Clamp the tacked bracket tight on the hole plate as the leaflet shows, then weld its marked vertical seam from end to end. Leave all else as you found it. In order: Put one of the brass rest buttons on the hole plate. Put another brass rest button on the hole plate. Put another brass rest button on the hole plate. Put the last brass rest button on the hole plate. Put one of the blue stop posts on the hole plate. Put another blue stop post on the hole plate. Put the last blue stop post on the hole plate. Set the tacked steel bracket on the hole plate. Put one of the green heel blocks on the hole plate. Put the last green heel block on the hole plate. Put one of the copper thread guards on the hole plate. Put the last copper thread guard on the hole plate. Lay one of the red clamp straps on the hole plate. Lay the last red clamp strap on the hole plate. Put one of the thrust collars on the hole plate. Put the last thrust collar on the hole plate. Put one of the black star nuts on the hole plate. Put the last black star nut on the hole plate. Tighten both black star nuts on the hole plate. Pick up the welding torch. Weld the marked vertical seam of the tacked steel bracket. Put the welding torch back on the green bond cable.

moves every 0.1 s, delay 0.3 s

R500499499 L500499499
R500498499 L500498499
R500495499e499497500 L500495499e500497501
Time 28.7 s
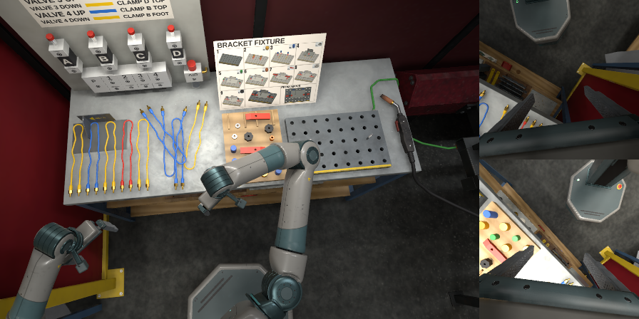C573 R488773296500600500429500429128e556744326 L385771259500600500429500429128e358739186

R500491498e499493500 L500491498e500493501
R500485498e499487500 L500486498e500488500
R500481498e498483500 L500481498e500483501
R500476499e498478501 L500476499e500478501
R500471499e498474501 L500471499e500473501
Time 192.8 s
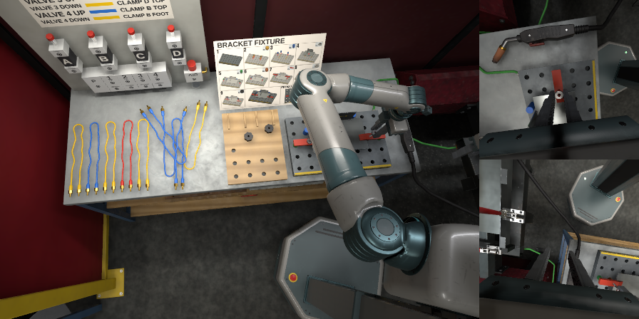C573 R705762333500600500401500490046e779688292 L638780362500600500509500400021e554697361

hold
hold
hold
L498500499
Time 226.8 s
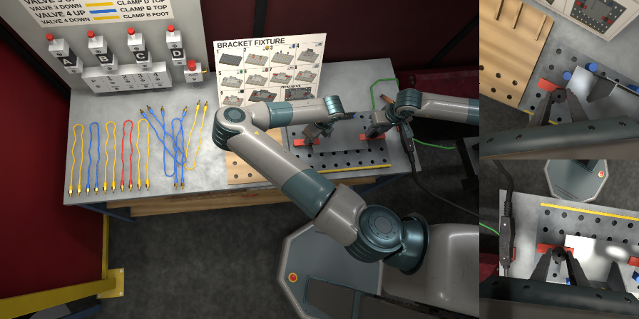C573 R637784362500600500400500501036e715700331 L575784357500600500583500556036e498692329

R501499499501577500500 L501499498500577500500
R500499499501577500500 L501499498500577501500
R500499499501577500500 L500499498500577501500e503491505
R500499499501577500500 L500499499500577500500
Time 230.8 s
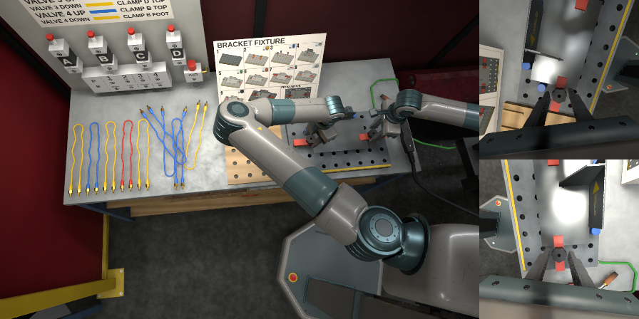C573 R637784362501600501502499600047e715707329 L575784357499600500555500416047e500688331

R501499498500423500500 L501499499500423500500
R501498499500423500500 L501499499500423500500
R501499499499423500500 L501499499501423500500e500505499
R501499499499423500500 L500499498501423500500
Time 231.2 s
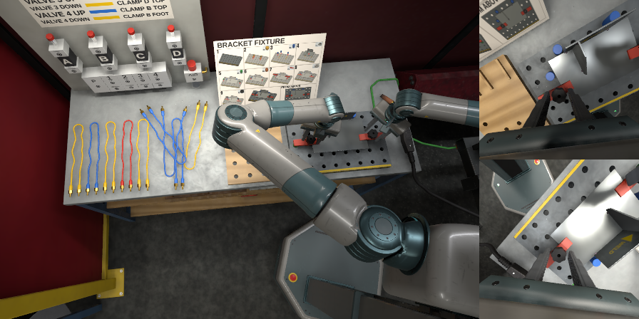C573 R637784362501600501420500560047e715701331 L575784356500600500600500495047e499690330

R500499499500423500500 L500498499501423500500
R501499498500431500500 L501499499500431500500
R500499498500470500500 L501499499500469500500e501502501
R501498499500515500460 L501499499500514500460
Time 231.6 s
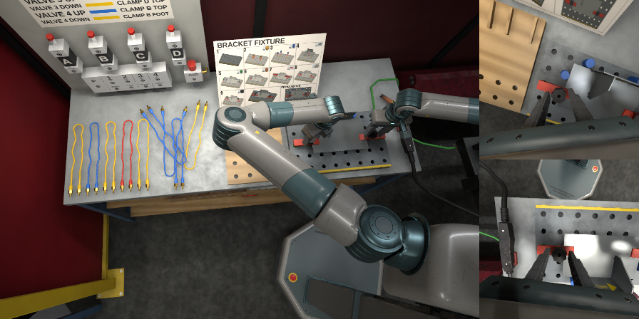C573 R637784362500600500400500492047e715698332 L575784357500600500578500563047e499692329

R501499499500551500460 L501499499500551500460
R501499499500568500460 L501499499500568500464
R501499499501574500500 L501499499500575500500e502492504
R501499499501576500500 L501499499500576500500
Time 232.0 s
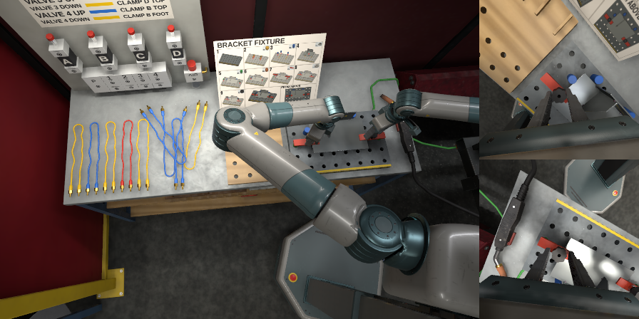C573 R637784362500600500407500465047e714696332 L575784356500600500557500582036e498693329

R501500498501577500490 L501499499500577500500
R501500498500577500490 L501499499500577500500
R500500499500577501490 L501499499500577501500e503493505
R500500499501577501500e500519495 L501499499500577501500
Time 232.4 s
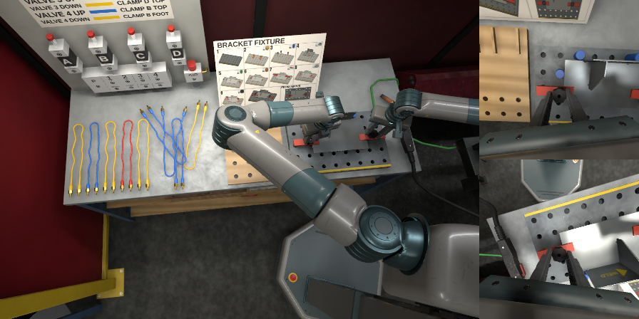C573 R637784362501600500414500551036e715700331 L575784357500600500600500507036e499690330

R500500499501577501500 L501499499500577501500
R500500499501577501500 L501499499500577501500
R500500499501577500500 L500499499500577501500
R500500499501577500500 L500499499500578501500e502493504
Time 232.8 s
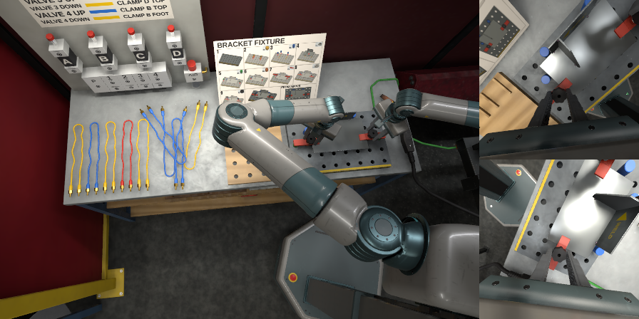C573 R637784362501600500470500595036e715704330 L575784356500600500579500439036e499689330

R500500499501577500500 L500499499500578500500
R500500500501577500500 L500499499500577500500
R500500500501577500500 L500499499500577501500e504493505
R500500500501577500500 L500499499500577501500
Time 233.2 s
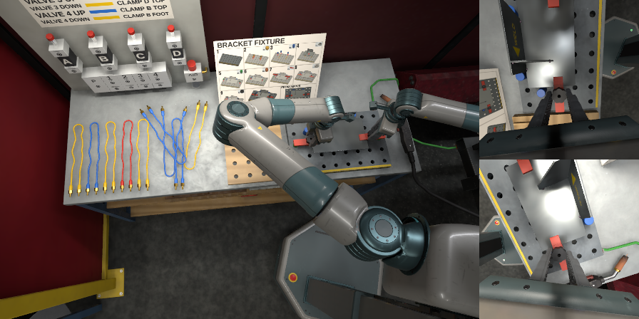C573 R637784362501600499559500581036e715711328 L575784356500600500497500400036e500686331

R500500500501578500500 L500499499500577501500
R501500500501578499500 L501499499500577500500e504491505
R501500500501577499500 L501499499500577500500
R501500500501577499500 L501499499500577500500
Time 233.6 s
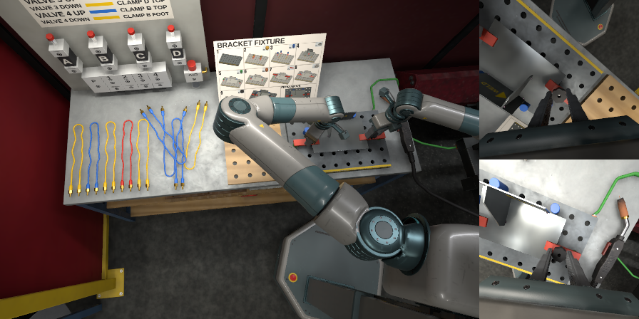C573 R637784362500600499598500521036e715715327 L575784356500600500431500428036e500685332

R501500500501577499500e490526490 L500499499500577500500
R501500500501574499500 L500499499500573500500e504493504
R501500500501554499500 L500499499500554500500
L501499499500532500500
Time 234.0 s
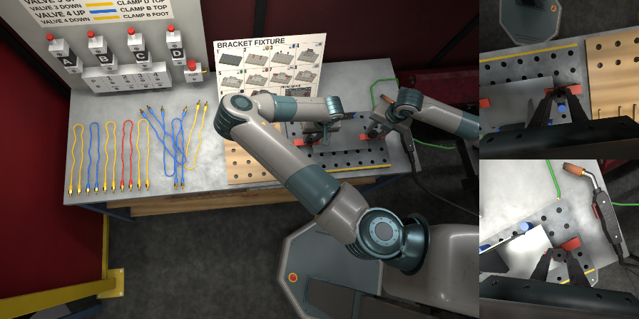C573 R637784362500600500581500441036e713721324 L575784356500600500400500503036e501682333

R501499500500513500500
hold
hold
hold
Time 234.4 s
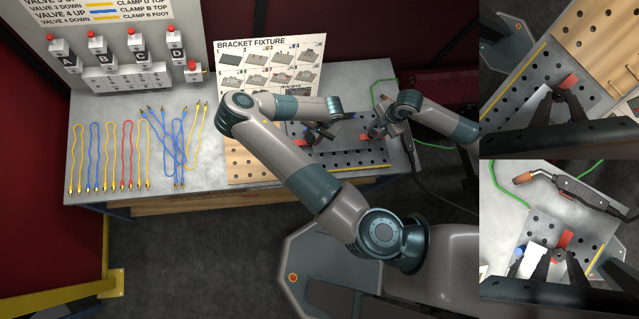C573 R637784362500600500537500407036e711728321 L575784356500600500417500556036e502681334

R501499500500477500514 L501499499500477500514
R501499500500454500511 L501499499500453500512
R501499499500434500500 L500499499500434500500e500506499
R501499498500427500500 L500498499500427500500
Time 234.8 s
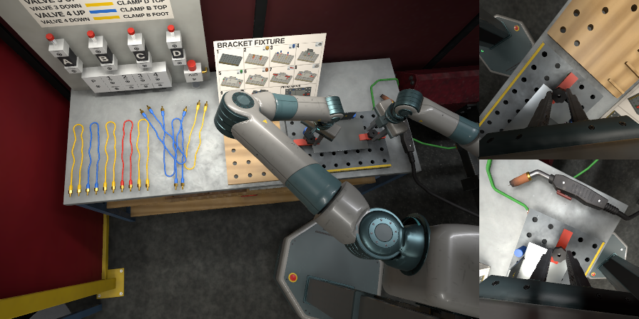C573 R637784362500600500536500407041e711728321 L575784356500600500418500557038e502680334

R501499498500424500500 L500498498500424500500
R501499498500423500500 L501498499500423500500
R501499499500423500500 L501499499501423500500e500507499
R501499499500423500500 L501499499501423500500
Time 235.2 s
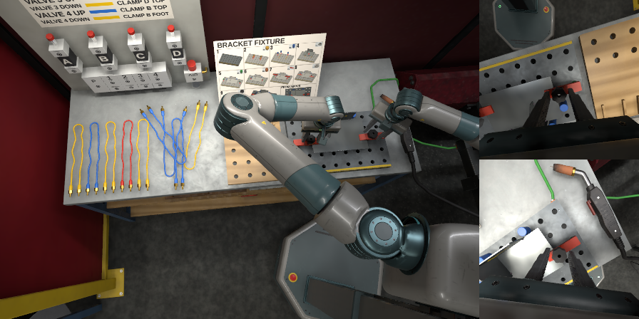C573 R637784362500600500586500449047e713723324 L575784357500600500400500494048e501682333

R501499499499423500500 L501499499501423500500
R501499499499423500500 L501499499500423500500
R500498499499423500500 L500499499500423500500e499508498
R500499498500423500500 L500499499500423500500
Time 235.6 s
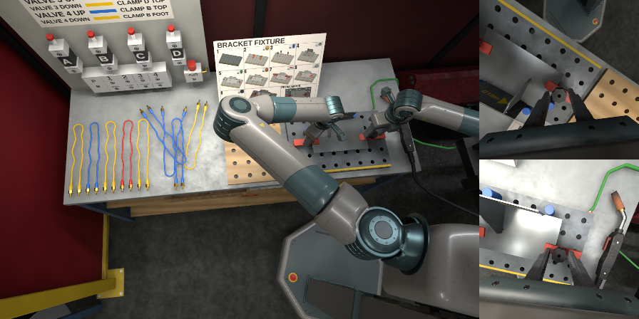C573 R637784362501600501596499529047e714716326 L575784357500600500438500422048e500684332

R501498499500423500500 L500499499501423500500e499506498
R501499498500423500500 L501499498501423500500
R501498499500423500500 L501499498501423500500e500505499
R501499498499423500500 L501499499501423500500
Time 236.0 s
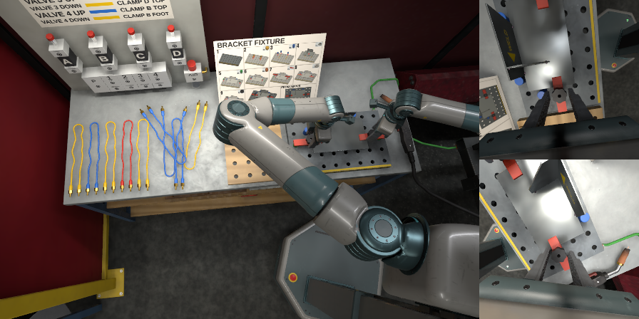C573 R637784362501600500542499591047e715709329 L575784357500600500516500401048e500687331

R501499499499423500500 L501499499501423500500
R501499499499423500500 L501499499500423500500
R501499499500423500500 L501499499500423500500e500506499
R500499499500423500500 L500499499500423500500
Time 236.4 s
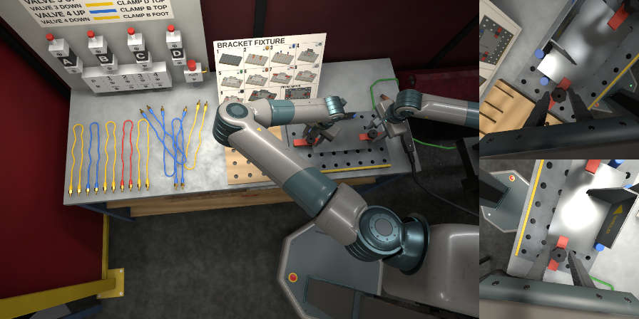C573 R637784362500600501461500592047e715704330 L575784356500600500584500446048e499689331

R500499498500423500500 L501499499501423500500
R500499499500423500500 L501499499501423500500e499506498
R501498499500423500500 L501499499501423500500
R501499499500431500500 L500499499500431500500
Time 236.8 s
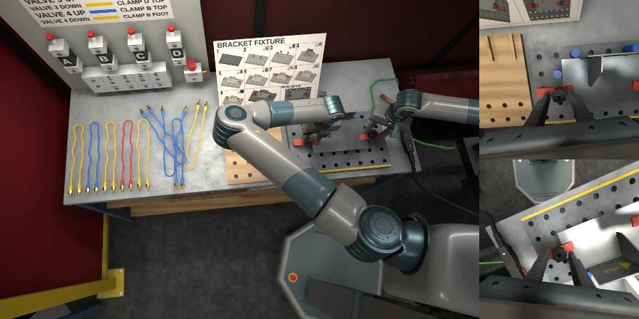C573 R637785362500600500406500533047e715700331 L575784357500600500597500526048e499691330

R501499499500470500500 L500499498500469500500
R501499499500515500460 L500499498500514500460e502498502
R501499499500551500460 L501499498500551500460
R501499499500568500465 L501499499500568500464
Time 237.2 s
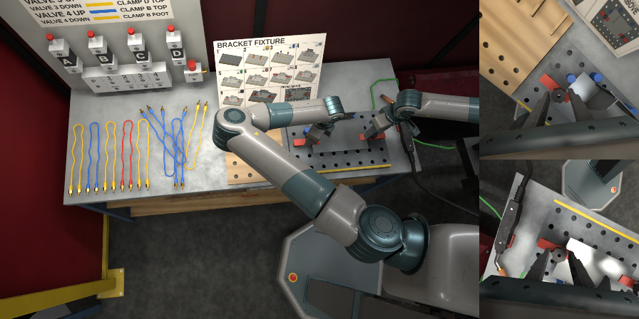C573 R637784362500600500410500456047e714696332 L575784357500600500549500587048e498693329

R501499499500574500500 L501499499500575500500e502493504
R501499499500576500500 L501499499500576500500
R501499499500577500500 L501499499500577500500
R501499499500577500500 L501499499500577500500e503494504
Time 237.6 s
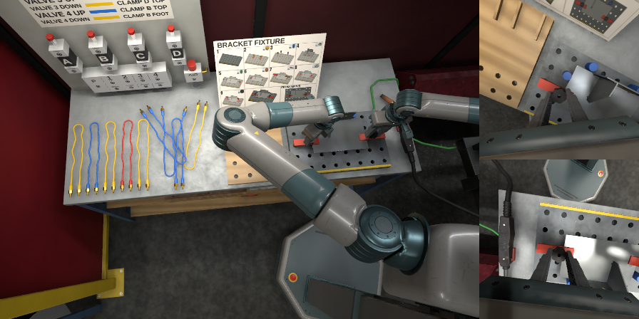C573 R637784362500600500400500501034e715697332 L575784357500600500583500556035e498692329

R501499499500577500500e499517496 L501499499500577500500
R501499499500577500500 L501499499500577501500
R500499499501577500500 L500499499500577501500
R500499499501577500500 L500499499500577501500e503491505
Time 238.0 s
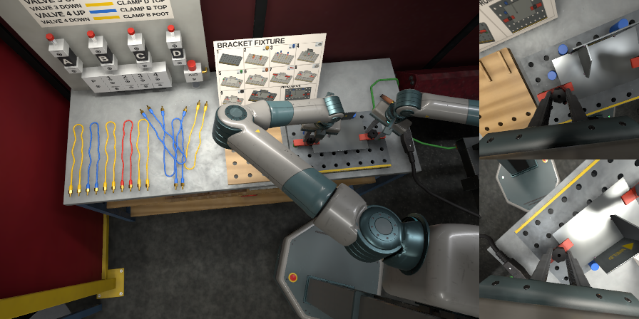C573 R637784362500600500434500575034e715701331 L575784357500600500597500476035e499690330

R500499499501577500500 L500499499500577500500
R500499499501577500500 L500499499500577501500
R500499499501578500500 L500499499500578501500
R500499499501577500500 L500499499500578501500e503492505
